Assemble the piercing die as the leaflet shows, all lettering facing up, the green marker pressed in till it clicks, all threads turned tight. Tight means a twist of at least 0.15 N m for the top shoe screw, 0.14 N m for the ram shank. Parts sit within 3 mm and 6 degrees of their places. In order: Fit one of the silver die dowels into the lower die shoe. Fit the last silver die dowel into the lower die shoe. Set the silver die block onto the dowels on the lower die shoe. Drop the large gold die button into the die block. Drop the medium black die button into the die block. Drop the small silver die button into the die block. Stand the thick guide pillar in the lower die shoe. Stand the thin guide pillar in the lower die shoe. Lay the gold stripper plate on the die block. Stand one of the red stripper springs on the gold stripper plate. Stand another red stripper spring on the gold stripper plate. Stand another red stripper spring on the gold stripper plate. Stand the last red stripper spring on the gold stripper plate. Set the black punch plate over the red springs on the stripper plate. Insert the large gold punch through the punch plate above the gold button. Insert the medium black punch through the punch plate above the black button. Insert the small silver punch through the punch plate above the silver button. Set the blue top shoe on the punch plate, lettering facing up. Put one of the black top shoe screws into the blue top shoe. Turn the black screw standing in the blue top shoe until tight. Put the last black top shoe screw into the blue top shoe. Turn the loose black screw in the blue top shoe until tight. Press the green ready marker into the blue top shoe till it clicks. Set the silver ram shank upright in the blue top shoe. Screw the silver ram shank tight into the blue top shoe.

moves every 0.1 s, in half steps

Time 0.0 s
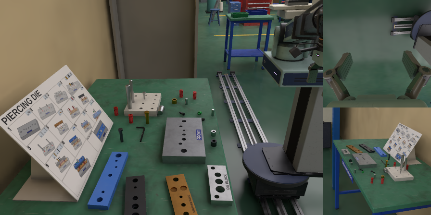C527 R621582435500600500509500600096e628532458

hold
B500504497
B500513489
B500527478
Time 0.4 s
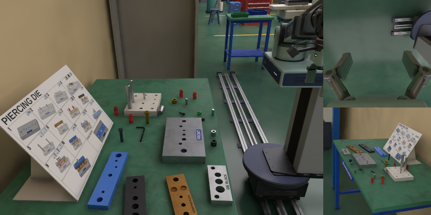C527 R617582433500600500511500599096e626532456

B499541467
B498552458
B496559451
B494563447
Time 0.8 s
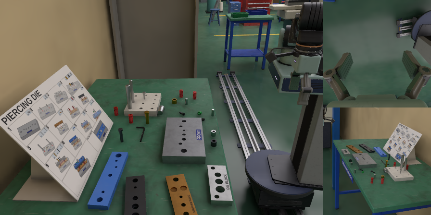C527 R595582421500600500523500597096e609532444

B491564446
B489562448
B488556453
B488547460
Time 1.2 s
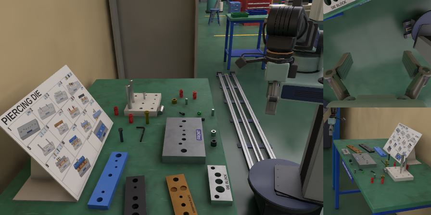C527 R572582410500600500537500593096e587532431

B490535469
B493523479
B496510491
hold
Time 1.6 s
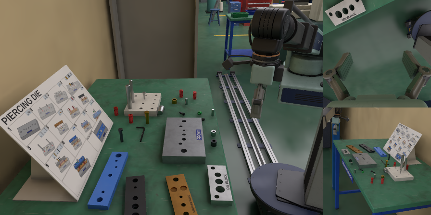C527 R564582407500600500542500591096e579532426

hold
hold
hold
hold
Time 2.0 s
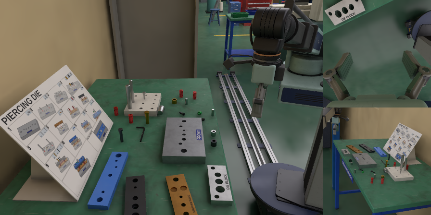C527 R565582407500600500542500591096e579532426

hold
R500476500
R499456508500500500492
R493456540
R487476576500502500484
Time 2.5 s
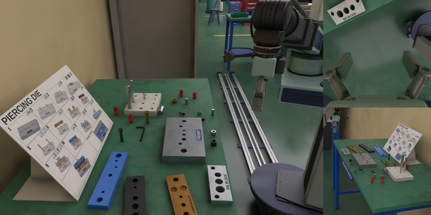C527 R564577409500600500542500591092e579527427

R482506606
R480526618500502500492
R481538620
R481542620500502500492
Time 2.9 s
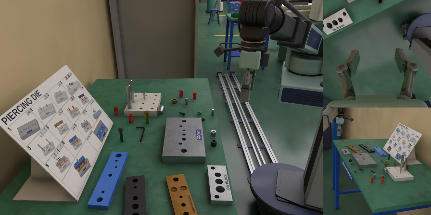C527 R561579428500600500543500590071e577530445

R481542620
R481544620502502501491
R481542620
R481542620502502501492
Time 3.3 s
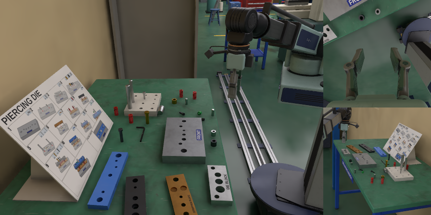C527 R558586446500600500543500590054e576537464

R479542620
R480542618500502500492
R480542618
R482542618500502500493
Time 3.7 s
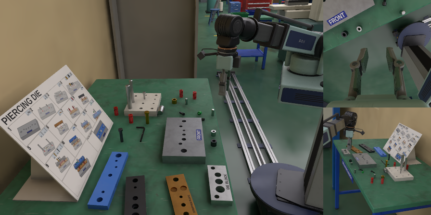C527 R554594469500600499544500590038e574544483

R482548616
R483558608502502501500
R487580584
R490594554
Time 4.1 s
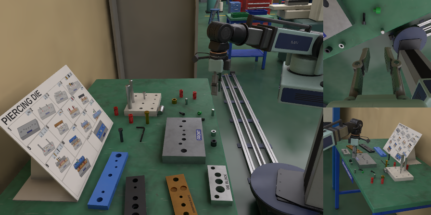C527 R551604488500600500545500589030e573552499

R496592526
R499574510502500501497
R499544502
hold
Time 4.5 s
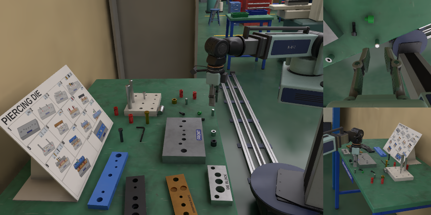C527 R551618492500600500545499589028e573564501

hold
hold
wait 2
R502520501
R501538503500500500497
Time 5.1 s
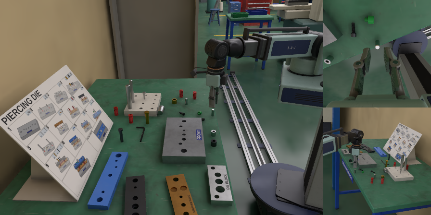C527 R551620491500600501545499589027e573565501

R501548503
R499542502
R500528500
hold
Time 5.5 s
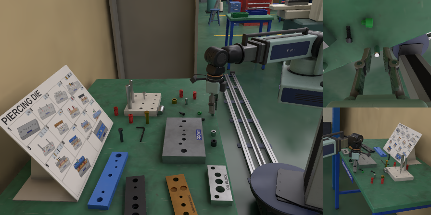C527 R551627492500600501545499589024e573571502

hold
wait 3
R500500500499500502482
hold
hold
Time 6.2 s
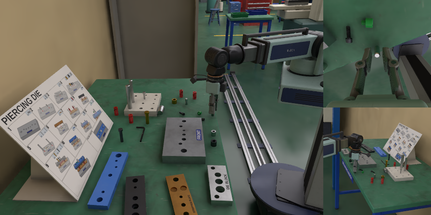C527 R551627492500600500545500589015e574571502

hold
hold
hold
R500488500
R500466500
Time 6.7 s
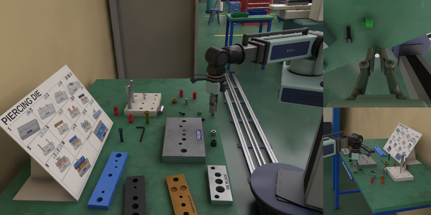C527 R551627492499600500545500589011e574571502

R492444487
R477432463
R456440435
R443458413
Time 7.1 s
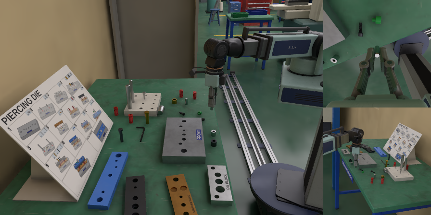C527 R549618488499600500545500589011e570562497

R434476400
R434484396
R432488393498500499500
R432488395
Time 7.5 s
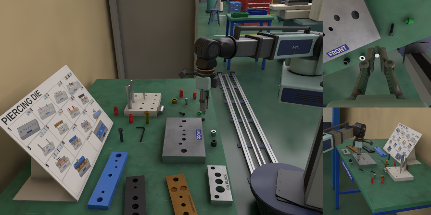C527 R536613469500600501545500589011e558559481

R432488395
R432488395
R432486393
R432488393
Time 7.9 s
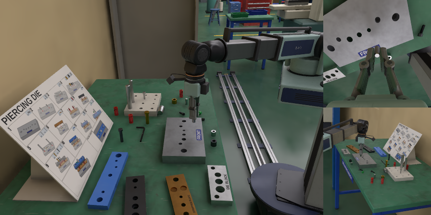C527 R524611451500600500545500589011e545557464

R436494396
R437508403
R449526424
R471542454
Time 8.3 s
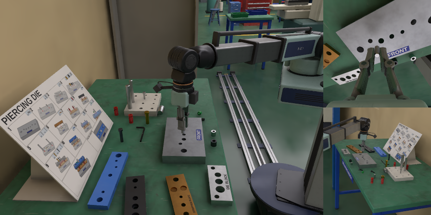C527 R513611434500600500545500589011e534557448

R489542482
hold
hold
hold
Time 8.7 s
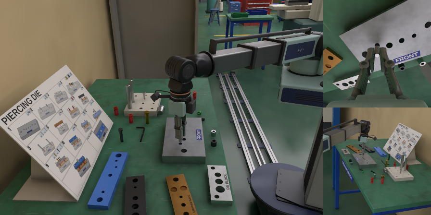C527 R512617431500600500545500589011e532562446

hold
R500502500
R500506500
R498510499502500501500
R498510499
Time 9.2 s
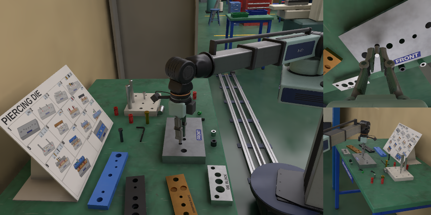C527 R512618431500600500545500589011e532562446

R500510500
R500510500
R500512500
R500512500
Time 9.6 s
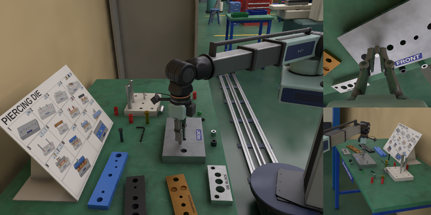C527 R512620431499600501545500589011e532564445

R500512500
R500512500
R500512500
R500510500
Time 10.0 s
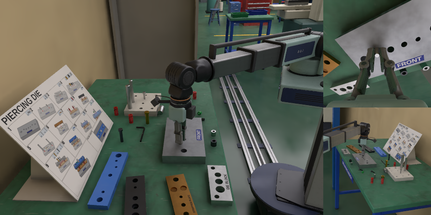C527 R512622431499600501545500589011e532566445

R500508500
hold
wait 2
R500500500500500500510
R500500500500500500508
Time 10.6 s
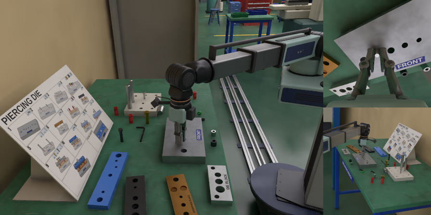C527 R512623431499600501545500589011e532567445

hold
hold
R500496500
R500474500
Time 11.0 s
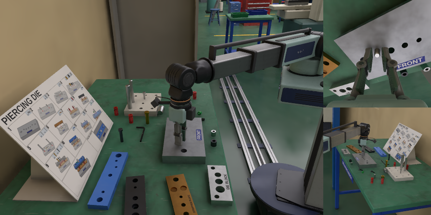C527 R512623431499600501545500589019e532567445

R501450504
R504430531
R509428562500500500503
R514448597
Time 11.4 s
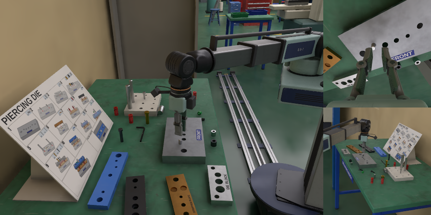C527 R512612435499600501545500589019e533558449

R518474618
R520496629
R521504633
R520504635
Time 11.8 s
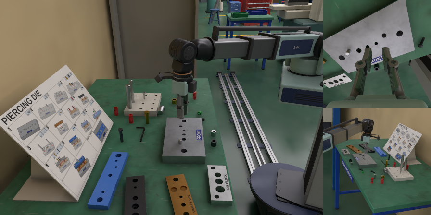C527 R516609457499600500545500589022e537556469

R518504635500500500503
R518504635
R519504633500500500504
R521504633
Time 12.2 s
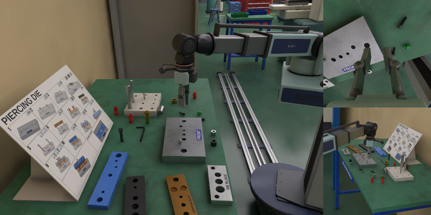C527 R519610480499600500545501589026e542556490

R521504633
R520504635
R518504635
R517512632501500498503
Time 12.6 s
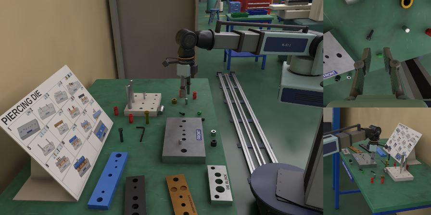C527 R522611504499600499545501589026e547557511

R518522622
R513538587
R508546547
R501538515
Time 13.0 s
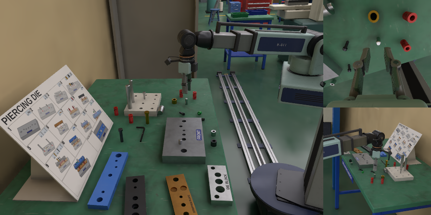C527 R525616521500600499545501589029e549562525

R499520502502500501500
R500506500
hold
hold
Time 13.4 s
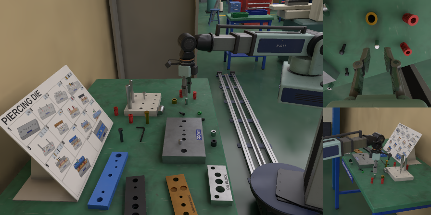C527 R525619521500600500545500589029e549564525

R500518500500500500496
R500538500
R498548499
R498542499
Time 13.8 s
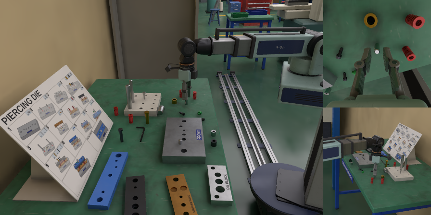C527 R525624521500600500545500589025e549568525

R500528500
hold
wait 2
R500500500500500500482
hold
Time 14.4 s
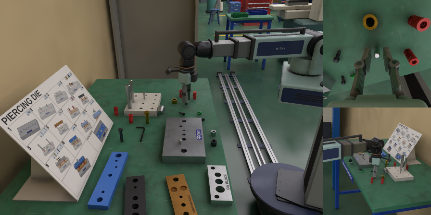C527 R525627521500600500545500589025e549571525

hold
hold
hold
hold
R500496500500500500496
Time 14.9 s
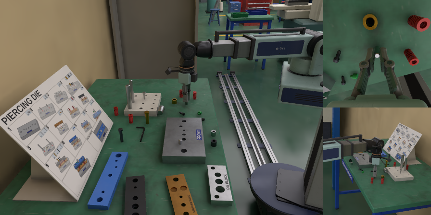C527 R525627521500600500545500589011e549571525

R500476500
R499454496
R495436471
R489432439
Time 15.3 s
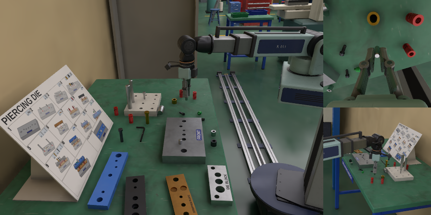C527 R524619518500600500545500589011e549566524

R483446406
R481464388
R480480377
R479484375
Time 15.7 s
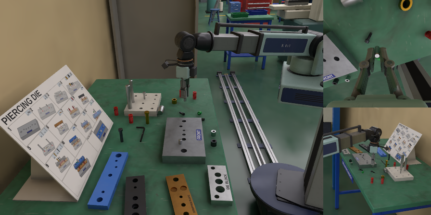C527 R521613499500600500545500589011e545559509

R479486375
R477486374
R479486375
R479488375
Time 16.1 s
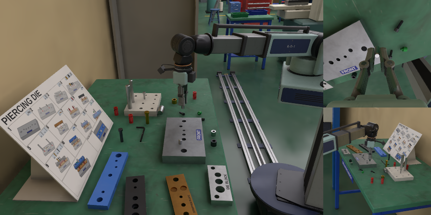C527 R517610477500600500545500589011e540557490

R479498379
R482514391
R487534426
R494544462
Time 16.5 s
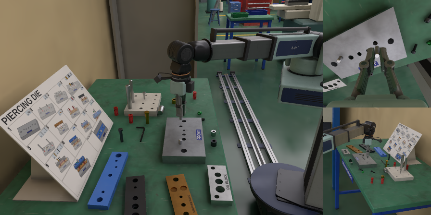C527 R514614460500600500545499589011e536558473

R499536491
hold
hold
hold
hold
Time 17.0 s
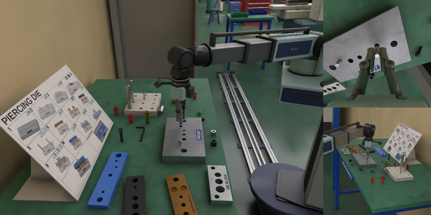C527 R514617460500600500545500589011e536562472

hold
R500502500
R500506500
R500508500498500499500
R500508500
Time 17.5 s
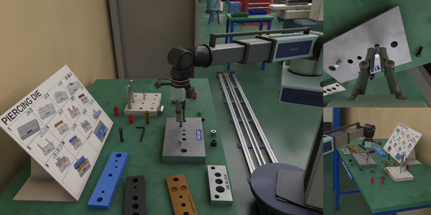C527 R514618460500600499545500589011e536563472

R500508500
R500510500
R500510500
R500512500
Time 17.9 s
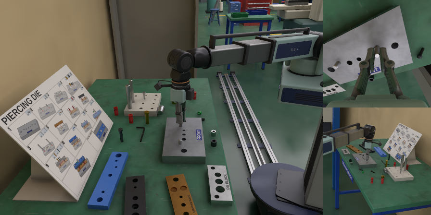C527 R514620460500600499545501589011e536564472

R498512499
R500512500
R500510500
R500510500
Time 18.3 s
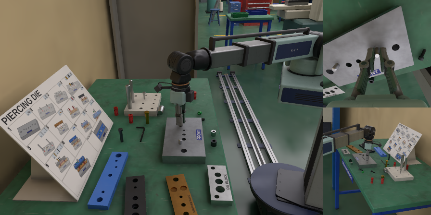C527 R514622460500600499545501589011e536566472

R500510500
hold
hold
hold
R500500500500500500510
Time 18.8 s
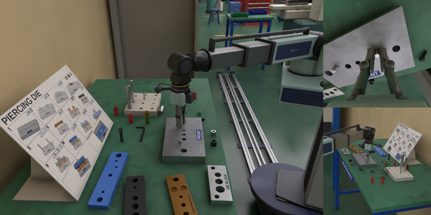C527 R514623460500600499545501589011e536567472

R500500500500500500508
hold
hold
R500496500
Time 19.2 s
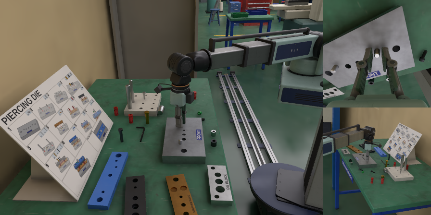C527 R514623460500600499545501589019e536567472

R500474500
R501450496500502500506
R508430475500512500500
R516428446502526501516
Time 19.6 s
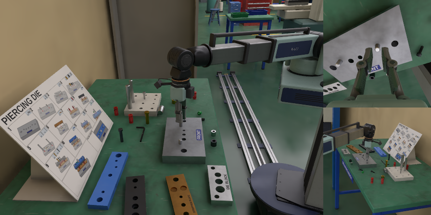C527 R514616459500600499547501588019e536561471

R527448412503542499500
R535476389502552501511
R539498378500558500500
R540506374500560500510
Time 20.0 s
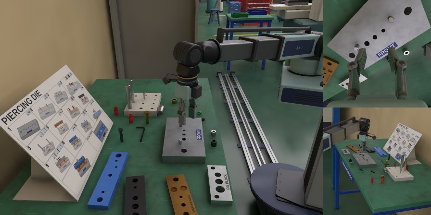C527 R520609442500600500570500572045e540556456

R540508374500560500500
R541508372500560500510
R541508372498560499500
R540506374498560499510
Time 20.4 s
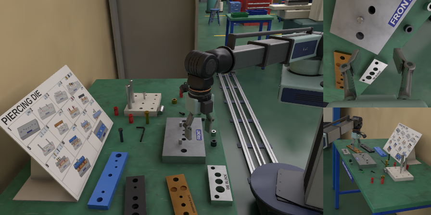C527 R527611420500600501590500543065e545557436

R540506374498560499500
R540508374500560500509
R539516378500558500500
R534526391500552500500
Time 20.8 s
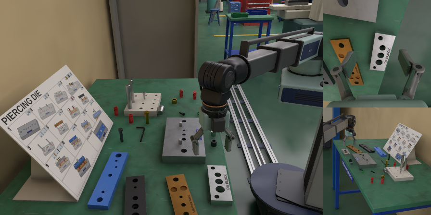C527 R534612398500600501600500508083e550558416

R523540425498536499500
R511548460498520499500
R504538487
hold
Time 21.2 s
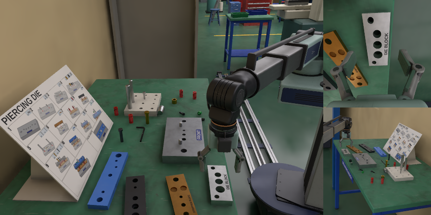C527 R537619388500600500600500491083e553564407

hold
hold
hold
hold
R499516502500500500487
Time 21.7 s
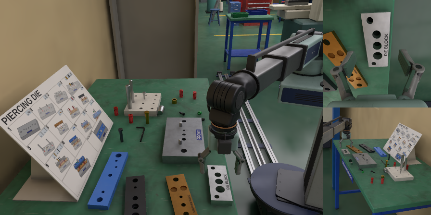C527 R537620388500600500600500491083e553565407

R499534502500500500486
R500546500
R500544500
R500540500
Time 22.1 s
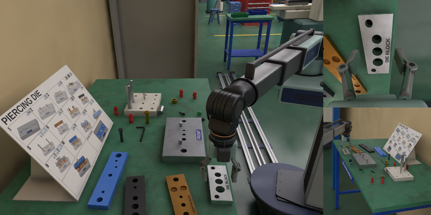C527 R537627388500600500600500491069e553570407

R500536500
R500524500
hold
hold
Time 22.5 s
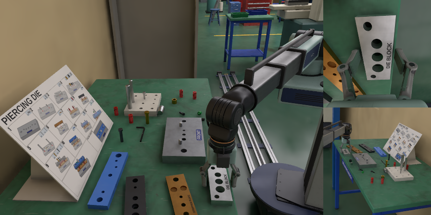C527 R537631388500600500600500491069e553574407

hold
R500500500500500500474
hold
hold
hold
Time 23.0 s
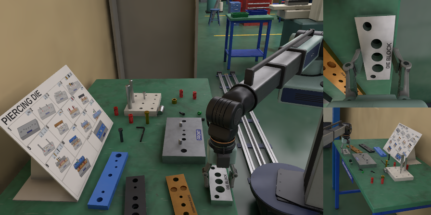C527 R537631388500600500600500491056e553574407

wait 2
R500496500
R500476500
R499452504
R491426527
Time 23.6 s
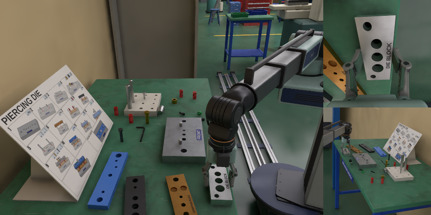C527 R537629388500600500600500491056e553572407

R482410555
R469424587
R463444604
R459462615
